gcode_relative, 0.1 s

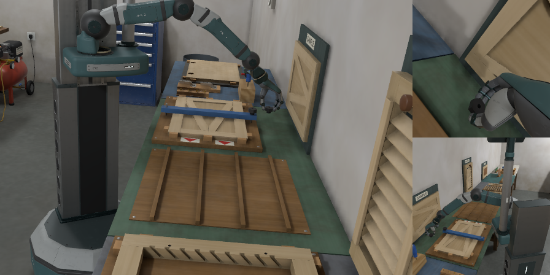R 287 708 40, 0 0 -100, 33 94 0, 30, tips 15 24 124, 24 69 125, 6 69 125. Base. Camera 1832 -470 643, -81 46 -37, 46 88 8

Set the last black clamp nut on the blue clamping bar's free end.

G91 G1 X0.0 Y0.4 Z17.8 A0.0 B0.0 C0.0 S15.2
